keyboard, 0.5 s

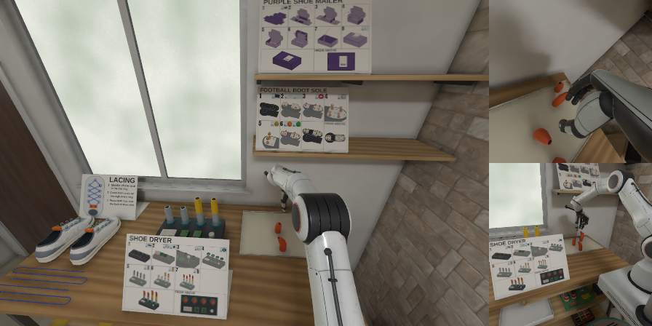R 256 673 763, -2 100 3, 88 1 47, 53, tips 22 29 177, 34 104 178, 9 104 178, -14 57 94, -30 55 84. Base. Camera 853, 0 46 89, 100 0 0

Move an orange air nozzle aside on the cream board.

> d83 f33 w43 e12
